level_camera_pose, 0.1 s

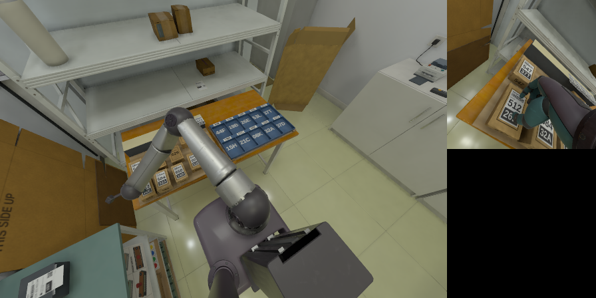R -438 797 288, 0 100 0, -51 -1 86, 22, tips 15 21 125, 15 73 126, 6 43 74, -10 40 66, -21 39 60. Base. Camera 1618, 0 83 56, 100 0 0
R390699322500600500449499586022t500500500i500500500m500500500r500500500l500500500 B500500500

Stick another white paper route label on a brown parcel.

R392694326493599512449486585022r499500500
